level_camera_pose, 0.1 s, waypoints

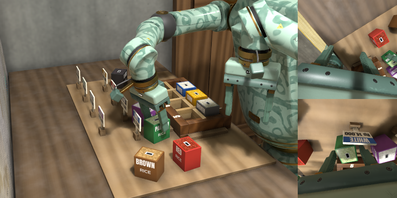R 16 482 881, 20 97 16, -62 0 78, 63. L 221 381 739, -1 100 -1, -91 0 41, 74. Base. Camera 541, 0 42 91, 100 1 0
R504621470520597516438500578063 L555595435499600499409500541074 B500500500

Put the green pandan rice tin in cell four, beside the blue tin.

L555595435499600499409500542074
